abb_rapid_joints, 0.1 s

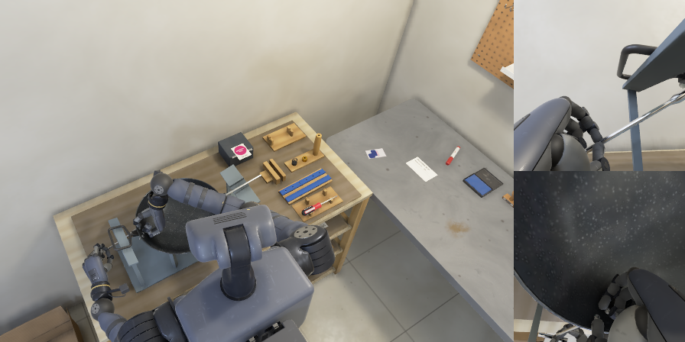R joints 52 0 -49 69 60 -91 161, 554 121 178, 13 85 -50, -37 -43 -82, 5, tips 18 33 106, 18 62 108, 6 43 74, -10 40 66, -21 39 59. L joints -1 4 13 82 121 -32 -84, 585 243 107, 74 -53 -41, -61 -28 -74, 0, tips 17 -40 105, 19 -54 107, 7 -45 63, -10 -43 56, -22 -41 51. Torso joints 774. Base. Camera -297 180 1478, 52 -33 -78, -51 -86 2
T_ROB_R: MoveAbsJ [52.1,-0.1,-49.1,68.7,60.4,-90.9,160.6], vmax, fine, tool0;
T_ROB_R: g_MoveTo 5.2;
T_ROB_R: Set_thumb [17.7,32.6,106.2];
T_ROB_R: Set_index [18.0,62.2,108.0];
T_ROB_R: Set_middle [6.1,43.4,74.3];
T_ROB_R: Set_ring [-9.9,40.0,66.0];
T_ROB_R: Set_little [-21.2,38.9,59.3];
T_ROB_L: MoveAbsJ [-0.7,4.4,13.2,81.7,120.6,-31.9,-84.0], vmax, fine, tool0;
T_ROB_L: g_MoveTo 0.0;
T_ROB_L: Set_thumb [17.3,-40.1,105.2];
T_ROB_L: Set_index [19.0,-54.0,107.3];
T_ROB_L: Set_middle [6.9,-44.9,62.9];
T_ROB_L: Set_ring [-10.3,-42.9,56.2];
T_ROB_L: Set_little [-21.9,-41.4,51.3];
Set_torso [773.7];
Set_base [0.0,0.0,0.0];

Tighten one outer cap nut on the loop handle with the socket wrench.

T_ROB_R: MoveAbsJ [52.0,-0.2,-49.2,68.8,60.3,-90.8,160.8], vmax, fine, tool0;
T_ROB_R: g_MoveTo 2.9;
T_ROB_R: Set_thumb [17.7,34.6,104.7];
T_ROB_R: Set_index [18.0,59.2,106.5];
T_ROB_R: Set_middle [6.1,43.1,74.2];
T_ROB_R: Set_ring [-9.9,39.9,65.0];
T_ROB_R: Set_little [-21.0,38.4,58.4];
T_ROB_L: MoveAbsJ [-0.7,4.8,12.7,81.9,120.4,-31.7,-83.3], vmax, fine, tool0;
T_ROB_L: g_MoveTo 0.5;
T_ROB_L: Set_thumb [21.4,-63.7,89.9];
T_ROB_L: Set_index [27.0,-25.7,76.1];
T_ROB_L: Set_middle [6.9,-44.9,62.8];
T_ROB_L: Set_ring [-10.7,-42.4,55.7];
T_ROB_L: Set_little [-21.2,-40.5,52.1];
